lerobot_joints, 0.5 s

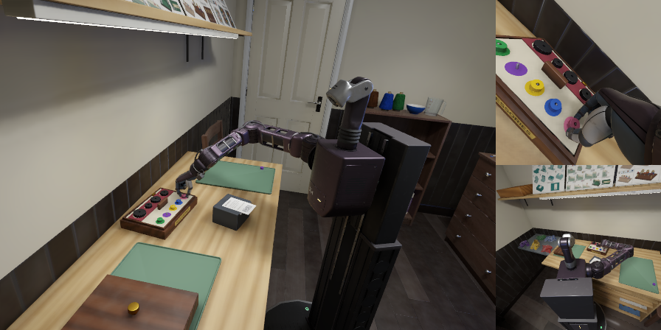R joints 88 61 -103 101 49 -62 76, 551 -303 55, 0 0 -100, 93 -37 0, 7, tips 14 25 104, 13 53 105, 6 37 56, -9 35 50, -18 34 45. Torso joints 652. Base. Camera 566 743 669, -24 -88 -41, -97 22 8
{"j1.pos": 87.8, "j2.pos": 60.8, "j3.pos": -102.7, "j4.pos": 100.5, "j5.pos": 48.9, "j6.pos": -62.2, "j7.pos": 75.9, "grip.pos": 9, "thumb_x.pos": 13.8, "thumb_y.pos": 25.0, "thumb_z.pos": 104.4, "index_x.pos": 12.7, "index_y.pos": 53.4, "index_z.pos": 105.2, "middle_x.pos": 5.7, "middle_y.pos": 36.6, "middle_z.pos": 56.4, "ring_x.pos": -8.8, "ring_y.pos": 34.9, "ring_z.pos": 49.7, "little_x.pos": -18.3, "little_y.pos": 34.3, "little_z.pos": 45.2, "t1.pos": 651.7, "forward.pos": 0.0, "left.pos": 0.0, "turn_left.pos": 0.0}

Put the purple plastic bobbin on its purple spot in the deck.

{"j1.pos": 87.8, "j2.pos": 60.8, "j3.pos": -102.7, "j4.pos": 100.5, "j5.pos": 48.9, "j6.pos": -62.2, "j7.pos": 75.9, "grip.pos": 18, "thumb_x.pos": 13.6, "thumb_y.pos": 20.5, "thumb_z.pos": 104.4, "index_x.pos": 12.6, "index_y.pos": 57.8, "index_z.pos": 105.2, "middle_x.pos": 5.7, "middle_y.pos": 36.6, "middle_z.pos": 59.4, "ring_x.pos": -8.8, "ring_y.pos": 34.9, "ring_z.pos": 51.2, "little_x.pos": -18.3, "little_y.pos": 33.3, "little_z.pos": 47.7, "t1.pos": 651.7, "forward.pos": 0.0, "left.pos": 0.2, "turn_left.pos": 0.0}
